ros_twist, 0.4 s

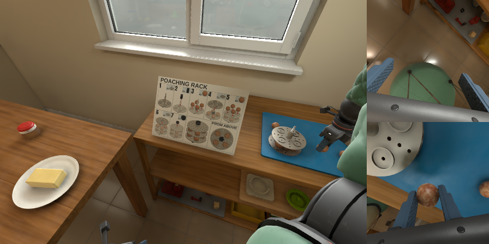R 302 -745 894, -1 0 -100, 2 -100 0, 35. L 333 95 691, 27 -25 -93, -26 -95 18, 110. Base. Camera 131 -38 1439, 68 -29 -68, -39 -92 0

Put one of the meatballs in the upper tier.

right_twist: {linear: {x: 0.131, y: 0.110, z: 0.073}, angular: {x: 0.00, y: -0.02, z: -0.02}}
right_gripper: {position: 0.032}
left_twist: {linear: {x: 0.000, y: 0.000, z: 0.000}, angular: {x: 0.00, y: 0.00, z: 0.00}}
left_gripper: {position: 0.110}
cmd_vel: {linear: {x: 0.000, y: 0.000}, angular: {z: -0.002}}
